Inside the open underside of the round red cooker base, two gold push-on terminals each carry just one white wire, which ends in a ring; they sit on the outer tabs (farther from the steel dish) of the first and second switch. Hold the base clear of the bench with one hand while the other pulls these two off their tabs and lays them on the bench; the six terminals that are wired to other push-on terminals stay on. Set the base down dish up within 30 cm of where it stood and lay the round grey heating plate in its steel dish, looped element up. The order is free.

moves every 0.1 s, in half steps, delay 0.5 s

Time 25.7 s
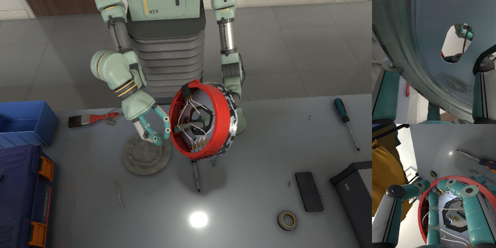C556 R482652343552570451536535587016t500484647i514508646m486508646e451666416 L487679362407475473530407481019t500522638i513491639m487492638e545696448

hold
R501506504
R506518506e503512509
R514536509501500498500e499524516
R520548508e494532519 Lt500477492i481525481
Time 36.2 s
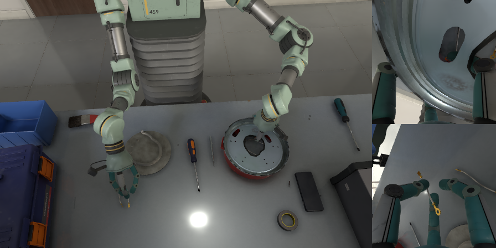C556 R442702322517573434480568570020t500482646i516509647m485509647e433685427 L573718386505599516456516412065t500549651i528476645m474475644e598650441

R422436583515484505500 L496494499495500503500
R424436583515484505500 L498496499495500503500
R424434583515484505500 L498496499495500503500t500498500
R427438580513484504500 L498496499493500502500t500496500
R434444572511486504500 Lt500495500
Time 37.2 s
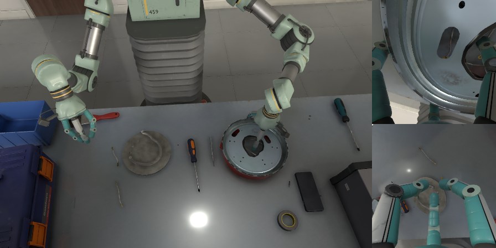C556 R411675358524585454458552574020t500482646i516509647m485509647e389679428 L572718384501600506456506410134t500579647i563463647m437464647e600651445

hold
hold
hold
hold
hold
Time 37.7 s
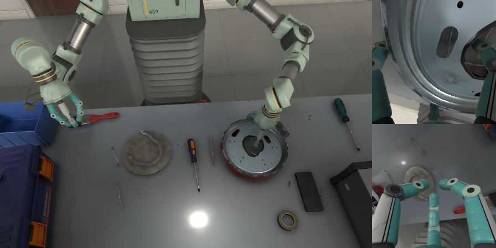C556 R402668367525588460452547574020t500482646i516509647m485509647e372671432 L572718384501600505456505410130t500573647i563463647m437464647e600652446

hold
hold
hold
hold
hold
Lt500502500i502499500m498499500
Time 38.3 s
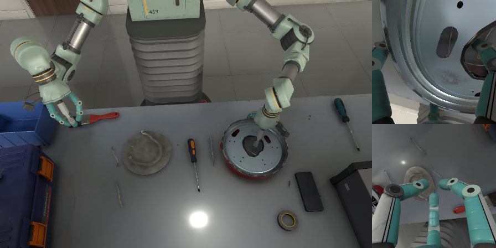C556 R402668367525588461452547574020t500482646i516509647m485509647e372671431 L572718384501600505456505410130t500573647i563463647m437464647e600652446

Lt500505500i505498500m495497500
Lt500507500i507497500m493496500
Lt500506500i505497500
Li503498500m497498500
hold
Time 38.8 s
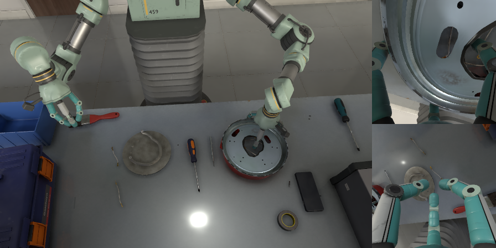C556 R402668367525588460452547574020t500482646i516509647m485509647e372671431 L572718384501600505456505410130t500573647i563463647m437464647e600652446

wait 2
L499488502
L501478503
L501462503
L501446504498500499500t500496500i496502500m504502500
L500428506496500501500t500488500i489506500m511506500
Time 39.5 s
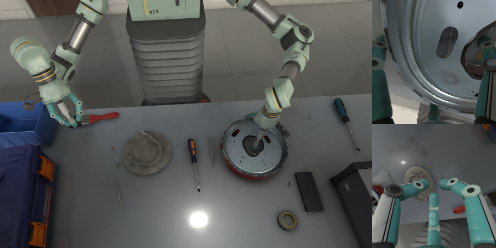C556 R402668367525588460452547574020t500482646i516509647m485509647e372671431 L572718384501600505456505410142t500582647i571459647m429459647e600652446

L498418508494498500500m510506500
L487418507491492503500t500491499i491505499m509505499
L471426506486484504500t500494499i491505499m509505499
L448442500480474504500t500495500i491506500m510506500
L425458493474464504500t500495500i490506500m511506500
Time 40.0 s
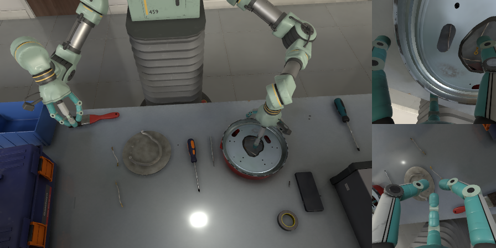C556 R402668367525588461452547574020t500482646i516509647m485509647e372671431 L572710384501600504456504410142t500579647i568460647m432460647e603647446

L404474485471456506500t500493500i489506500m511507500
L391484481469450507500t500492500i490506500m510506500e466522462
L386490477472448508500t500492500i490506499m510506498e460508448
L384492477476448511500t500492500i490506495m511506494e452496437
L384498477481448513500t500491500i490506491m510506491e443492428
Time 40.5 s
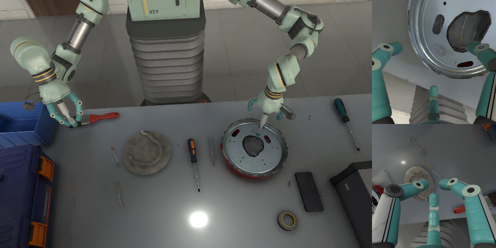C556 R402668367525588460452547574020t500482646i516509647m485509647e372671431 L568695385499600495464495407110t500565647i554469646m446469646e605642448

L386502477488448517500t500491500i489506488m510506489e433490425
L386506477496450520500t500489495i496502494m504502494e427490425
L388508476501450523500t500488491i496502495m503502495e424486428
L388510476503450524500t500489489e420488433
L390512476505450525500t500489493i495503497m504502497e416488439
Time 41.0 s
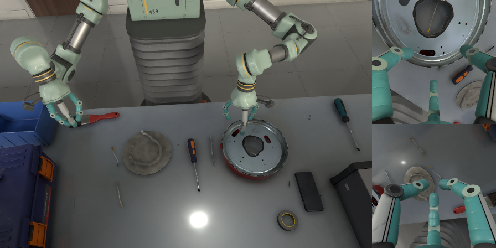C556 R402668367525588461452547574020t500482646i516509647m485509647e373671431 L541692379500596471506471404074t500553647i536479644m465480643e595645436

L392516477508452521500t500486497i485509491m515509492e413484442
L396522478509454519500t500501501i501500500m500500501e409494449
L402528478512456514500t500502497i503498501m497498501e402496453
L408534480516458509500t500504498i508496504m492495504e395506459
L414536480520460504500t500500497m496498501
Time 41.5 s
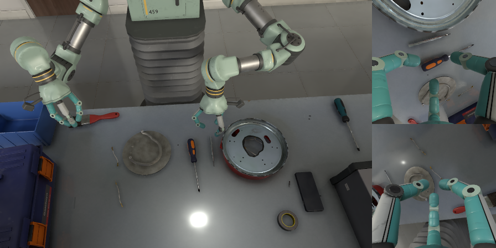C556 R402668367525588461452547574020t500482646i516509647m485509647e372671432 L515694372498595469547474416049t500535637i527484633m473485633e578642419

L416540480520460502500i502499501
L418544481523462501500t500500499
L420544481523462501500
L429540484521466500500
L439532487516470501500
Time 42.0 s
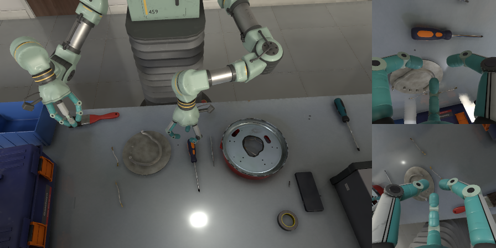C556 R402668367525588460452547574020t500482646i516509647m485509647e372671432 L491700367497597477577488437044t500531634i526485632m474485632e555641409

L457524491512478502500
R503496503 L470516495508486500500
L487506496
L496500501
hold
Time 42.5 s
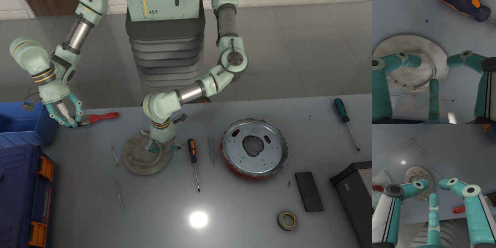C556 R402668367525588461452547574020t500482646i516509647m485509647e372671431 L473711363501600495592497461045t500531632i527485633m473485632e528646406

hold
hold
hold
L504498501
L506498502
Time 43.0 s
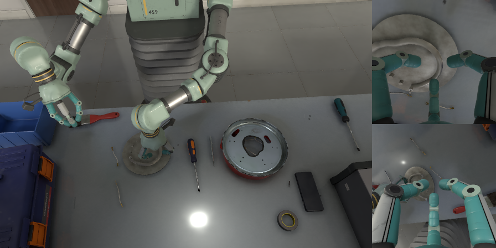C556 R402668367525588461452547574020t500482646i516509647m485509647e372671431 L467714361501600500595499469045t500531632i527485633m473485632e520646407

hold
L503496503
hold
hold
L501506504499498502500
L501518504
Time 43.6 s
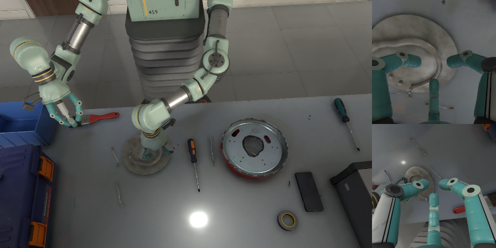C556 R402668367525588461452547574020t500482646i516509647m485509647e372671431 L468714361501600500595499469045t500531632i527485633m473485632e521647407

L501536504
L499544502
L499544504
L501534503e482510509
L501522503
L503512503
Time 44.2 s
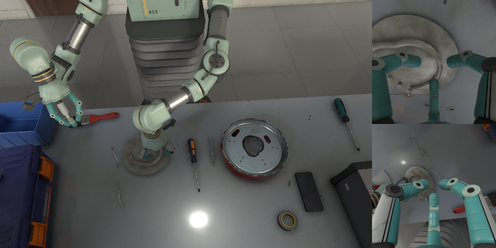C556 R402668367525588461452547574020t500482646i516509647m485509647e372671431 L468717361500600500595500470045t500531632i527485633m473485632e520649408

L503510503
Lt500497500i496502500m503502501
Lm503502501
Lt500496500i496502500
L507508504t500495500i496502500m503502501
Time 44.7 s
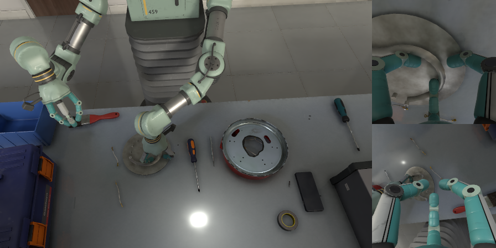C556 R402668367525588460452547574020t500482646i516509647m485509647e372671431 L467724361500600500595500469045t500531632i527485633m475485632e518651409

Li496502501m503503501
Li497502501m503503501
Lt500498501i497502501m503503501
Lt500498501i497502501m503503501
Lt500497501i497502501m503503501
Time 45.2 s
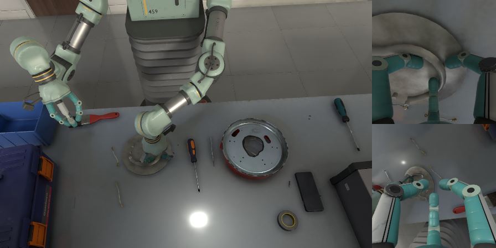C556 R402668367525588460452547574020t500482646i516509647m485509647e373671431 L467725361499600499595501469036t500526632i522487632m478486632e518651409

Lt500497501i497502501m503503501
Lt500497501i497502501m503503501
Lt500502501i497502501m503503501
Li497502501m503503501
Li496502501m503503501
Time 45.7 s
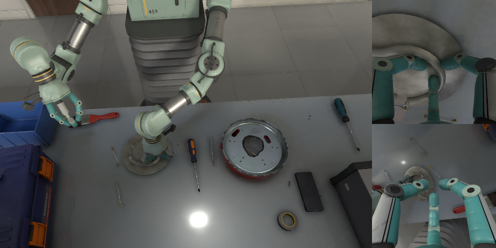C556 R402668367525588460452547574020t500482646i516509647m485509647e373671431 L467725361500600499595500469025t500522632i517490632m483489632e517651409

Li496502501m504502501
Li496502501m504502501
Li496502501m504502501
Li496502501m504503501
Li496502501
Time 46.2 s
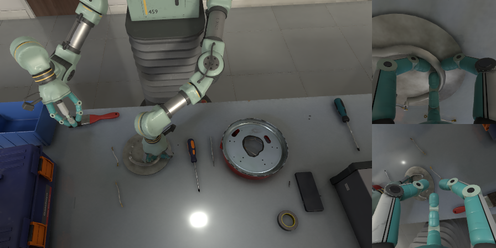C556 R402668367525588460452547574020t500482646i516509647m485509647e373671431 L467725361500600500595500469017t500522632i512493632m488493632e517651409

Li496503501m504503501
Lt500497499i498501498m502501498
Lt500494498i496502496m505503496
Lt500491496i493504493m507504493
hold
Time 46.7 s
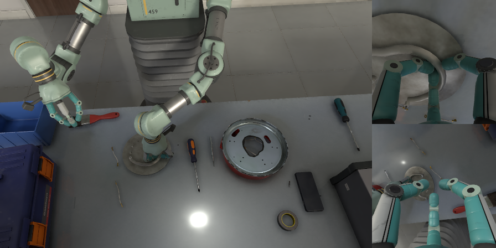C556 R402668367525588460452547574020t500482646i516509647m485509647e373671431 L467724361500600500595500469009t500523633i507496633m493496633e517651409

Lm508505495
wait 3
Lt500491497i490506493m509507493
Lt500484491i482511483m518512483
Lt500476483i474516469m526516469
Lt500476482i474516468m526517467
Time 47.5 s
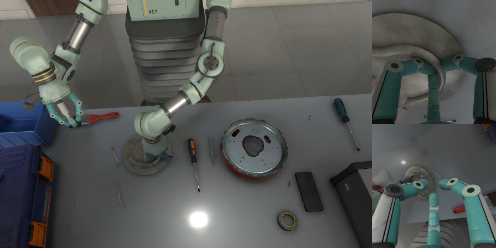C556 R402668367525588460452547574020t500482646i516509647m485509647e373671431 L467725361500600499595500469006t500519631i505496631m495495631e517651409

L503500505t500475482i473517467m527517467
L503494505
L503486505
L503476505t500476480m527518465
L503460503501498503500i473517465
L505446504501498504500
L511432504500498506500i473517464
L522424505502496507500m527518463
L534418506503494509500
L548418508503490511500
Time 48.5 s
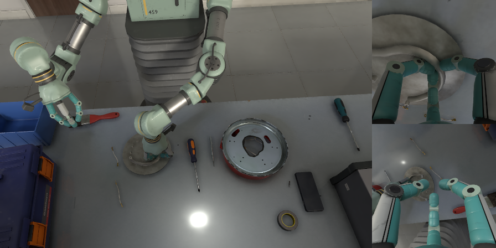C556 R402668367525588461452547574020t500482646i516509647m485509647e372671432 L467722361500600500595500470005t500518632i505495633m495495633e519650408

L564424509502484513500
L578434512502476513500
L594450514503468511500
L604464515501462511500
L614476517501458509500
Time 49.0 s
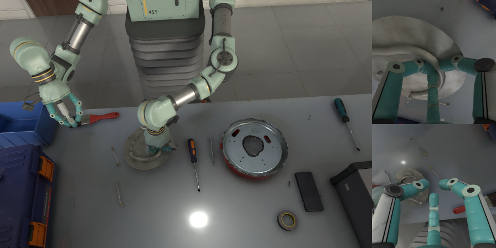C556 R402668367525588461452547574020t500482646i516509647m485509647e372671432 L472707362495600501596505473005t500518632i505495633m495494633e531642405

L618482518502456507500
L620484518502454507500
L620488518500454506500
L621490516499454504500
L621492516499456502500
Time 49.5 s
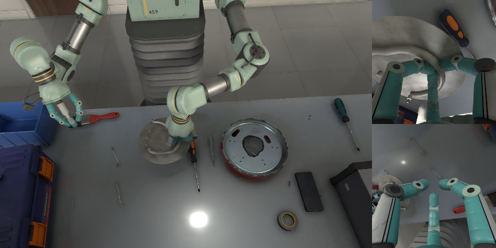C556 R402668367525588461452547574020t500482646i516509647m485509647e372671432 L493697365487599499599513499005t500518632i505495633m495494633e556641409

L619492516499458502500
L618496518499460502500
L616498517500460500500
L614500518500460500500
L610500517500460500500
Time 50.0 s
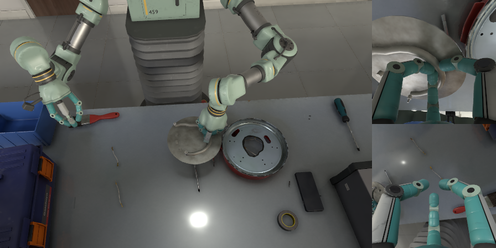C556 R402668367525588461452547574020t500482646i516509647m485509647e372671432 L521695368486599494593515534005t500518632i505495633m495494633e580643421

L608504517499462502500
L600506514499464502500
L590510513500468500500
L570512511500476500500
L550512509500482500500
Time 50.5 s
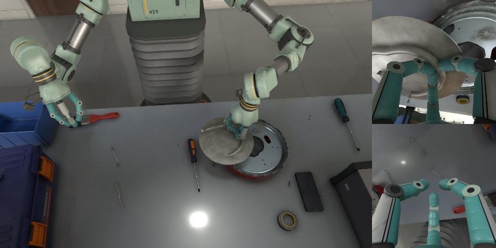C556 R402668367525588461452547574020t500482646i516509647m485509647e372671432 L545696371488599491579515560005t500518632i505495633m495494633e593643432

L527510506497490501500
L511508504
hold
hold
hold
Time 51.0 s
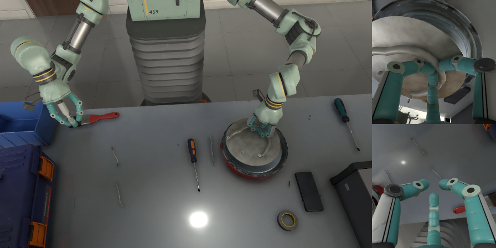C556 R402668367525588461452547574020t500482646i516509647m485509647e372671432 L567700374491599489560514579005t500518632i505495633m495494633e603644444

hold
hold
L497492503
L495492503
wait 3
L497498501
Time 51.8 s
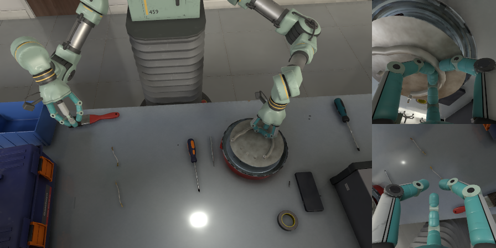C556 R402668367525588461452547574020t500482646i516509647m485509647e372671432 L569702374491599489559514580005t500518632i505495633m495494633e603645445

L497506501
L499516502
L499522502
L499524502
L497524501
L499520502
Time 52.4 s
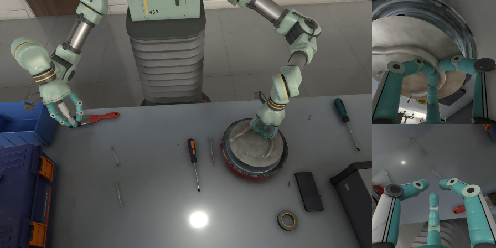C556 R402668367525588461452547574020t500482646i516509647m485509647e372671432 L568702374491599488559514580005t500518632i505495633m495494633e603645445

L499514502
L499506502
L499504502501500498500t500481486i478515474m522515474
Lt500493496i491506493m509506493
L499496504500500500500t500501500i501500500m499500500
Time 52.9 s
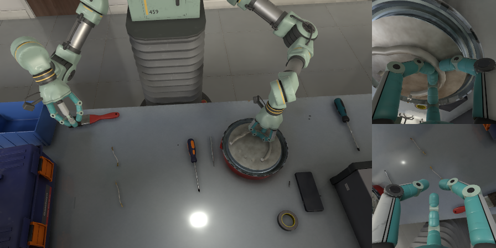C556 R402668367525588461452547574020t500482646i516509647m485509647e372671432 L568710374491599489559514580005t500518632i505495633m495494633e602649445

L499498504t500502500i502499500m498499500
Lt500503499i503498500m498498500
Lt500504499i503498499m497498499
Lt500511499i515492499m487493499
Lt500515502i520490499m485493499
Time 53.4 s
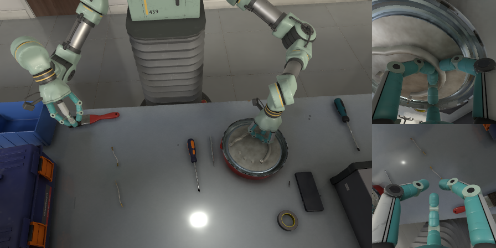C556 R402668367525588460452547574020t500482646i516509647m485509647e372671432 L568711373492599489559513580007t500519633i505495633m494495634e601649445

Lt500513501i514494500
Lt500509502i506498500
Lt500506501i500501500m497500500
Lt500504502
Lt500502502
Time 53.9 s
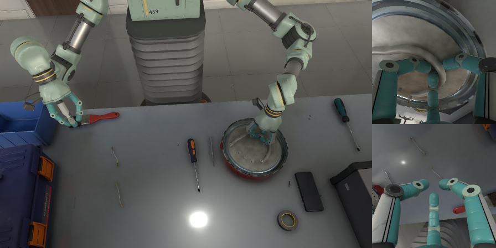C556 R402668367525588461452547574020t500482646i516509647m485509647e372671432 L568711374492599489559514580031t500529631i518488632m483488633e601649445

Lt500501502
Lt500500502
Lt500499502
Lt500499502
Lt500498502
hold
Lt500498502
hold
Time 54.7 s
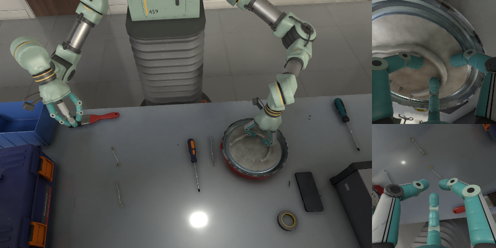C556 R402668367525588460452547574020t500482646i516509647m485509647e373671431 L568711374492599489559514580042t500534632i523487632m477487633e601649445

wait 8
L498500499
L496496499
L496492499
L497486501t500501501
L499476504
L500464506498500499500t500498499
